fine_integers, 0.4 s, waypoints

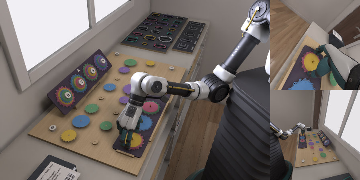R 551 -151 35, 1 1 -100, 76 65 1, 72, tips 15 3 124, 24 90 126, 6 90 125, -10 41 64, -21 39 59. Base. Camera 793 435 756, -31 -73 -61, -93 38 2
55101,-15144,3519,13108,28509,191,7162,1519,311,12437,2396,8994,12561,631,8951,12527,-996,4098,6441,-2148,3880,5915,0,0,0

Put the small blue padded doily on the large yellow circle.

55115,-15091,4991,13105,28504,191,7035,1523,374,12440,2395,8897,12561,601,8961,12541,-998,3999,6568,-2133,3886,5971,-1,-6,1
